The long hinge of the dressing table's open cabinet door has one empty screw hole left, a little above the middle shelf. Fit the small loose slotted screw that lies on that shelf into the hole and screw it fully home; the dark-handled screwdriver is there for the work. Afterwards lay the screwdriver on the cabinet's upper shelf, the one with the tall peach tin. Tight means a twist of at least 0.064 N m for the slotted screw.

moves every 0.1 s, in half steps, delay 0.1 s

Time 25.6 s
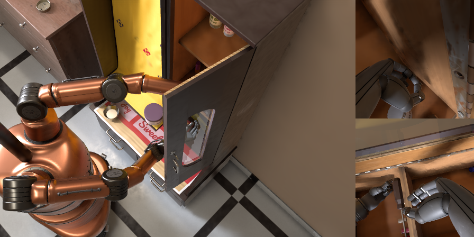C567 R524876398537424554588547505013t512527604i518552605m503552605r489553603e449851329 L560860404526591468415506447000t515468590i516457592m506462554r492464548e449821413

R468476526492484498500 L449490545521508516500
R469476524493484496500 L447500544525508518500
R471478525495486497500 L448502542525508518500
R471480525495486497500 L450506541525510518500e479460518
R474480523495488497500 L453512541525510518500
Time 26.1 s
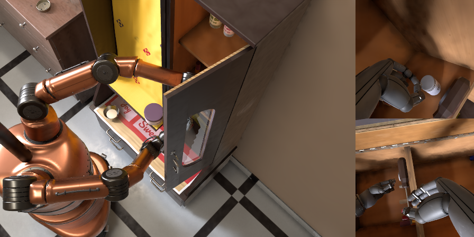C567 R516870405528427562588546515013t512527604i518552605m503552605r489553603e451844327 L546858417511598486411503455000t515468590i516457592m506462554r492464548e443806424

R477484517496490498500 L457522534524508515500
R481486515496490498500 L463532530522506514500
R481486515496492498500 L476534519513504509500
R483486514496492498500 L490532506
R487490511496494498500 L498524499
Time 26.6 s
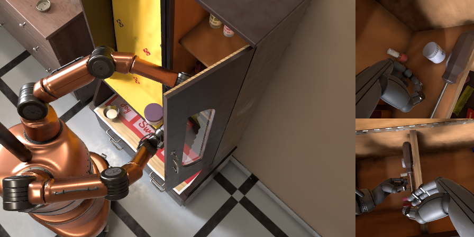C567 R510866411520429567587545521013t512527604i518552605m503552605r489553603e451837327 L536866425499600503408500461000t515468590i516457592m506462554r492464548e439801427

R489492508498494499500 L501518498
R489492508498494499500 L500510500
R492492507 L500506500
R495494504498498499500
hold
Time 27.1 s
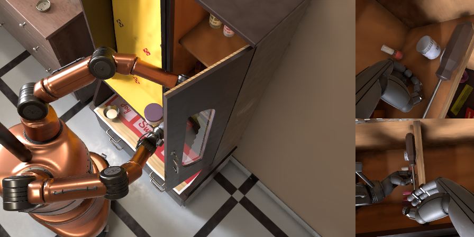C567 R507864413517430569586545524013t512527604i518552605m503552605r489553603e451835327 L536870425499600503408500461000t515468590i516457592m506462554r492464548e440802427

hold
R497500501 L498500499
hold
hold
L500500500
L500502500
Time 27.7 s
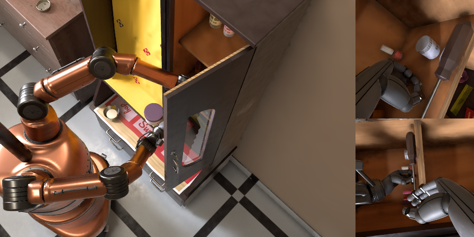C567 R507864413517430570586545524013t512527604i518552605m503552605r489553603e451835327 L536870425499600503408500461000t515468590i516457592m506462554r492464548e440802427

hold
hold
Lt500498500i500502499
Lt501500500i500501500
Lt500502500i500498500
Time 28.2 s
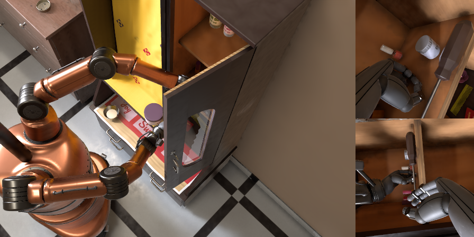C567 R507864413517430570586545524013t512527604i518552605m503552605r489553603e451835327 L536870425499600503408500461000t514469590i516457592m506462554r492464548e440802427

Lt500505500i500495500
Lt499509500i499488500m500501502r500501502
Lt500505500i499490500m500501504r500501504
Lt500503500m500501506r500501505
Li499498500m499500505r500501504
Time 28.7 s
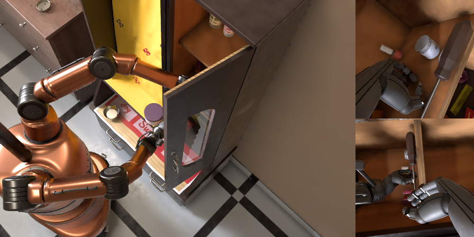C567 R507864413517430570586545524013t512527604i518552605m503552605r489553603e451835327 L536870425499600503408500461008t514475590i516447592m506463557r492466551e440802427

Lm499500504r500501503
hold
Lm500500502
Lr500500501
L500494500
L500486500
L499480497507502504500
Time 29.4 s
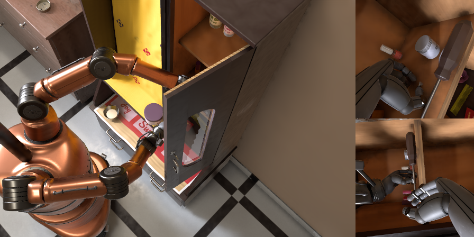C567 R507864413517430570586545524013t512527604i518552605m503552605r489553603e451835327 L536870425499600503408500461008t514476590i515446592m505464562r492467555e440802427

L500478496520504509500
L501482494532506513500
L501490494535506512500
L500496496535506512500
L501498494535506512500
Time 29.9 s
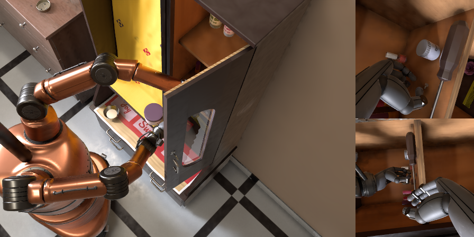C567 R507864413517430570586545524013t512527604i518552605m503552605r489553603e451835327 L537865424492597523407501464009t514476590i515446592m505464562r492467555e442803420

L501498494534506514500
L501498494535506514500
L500498496528506511500
hold
hold
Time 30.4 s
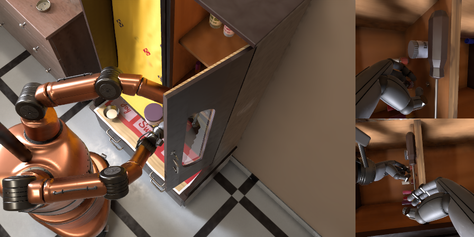C567 R507864413517430570586545524013t512527604i518552605m503552605r489553603e451835327 L537864424484584552404500470009t514476590i515446592m505464562r492467555e446809410

hold
hold
L498512499
L497522501
L497524501
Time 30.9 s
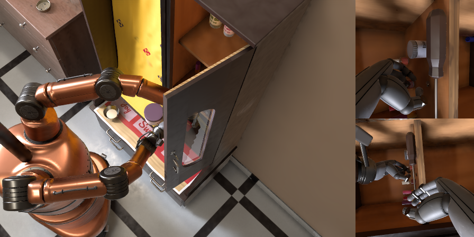C567 R507864413517430570586545524013t512527604i518552605m503552605r489553603e451835327 L537865424484584552404500470009t514476590i515446592m505464562r492467555e446809410

L499518502
L500510500
L500506500
hold
hold
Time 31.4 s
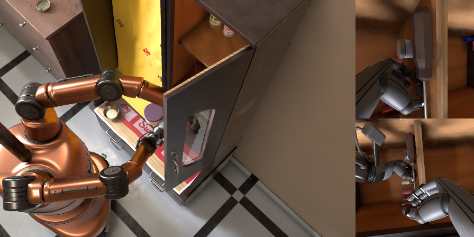C567 R507864413517430570586545524013t512527604i518552605m503552605r489553603e451835327 L536870424484584552404500470008t514476590i515446592m505464562r492467555e447811410

Lt500495500i500505500
L498502499
hold
Li500505500
Li500505500
Lt500499500i501505500
